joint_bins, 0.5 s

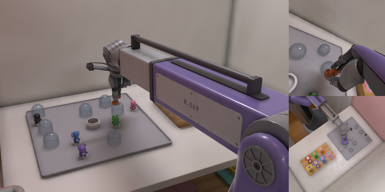R joints 31 86 161 -21 -55 37, 668 -417 98, 0 1 -100, 49 -87 -1, 12, tips 15 29 122, 24 57 122, 6 56 123, -8 29 69, -17 31 61. Torso joints 641. Base. Camera 60 447 605, 44 -78 -43, -87 -49 0

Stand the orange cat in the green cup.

167 129 110 153 138 82 0 128 128 128 128 128 128 128 128 128 128 128 128 128 128 128 128 128 128 128
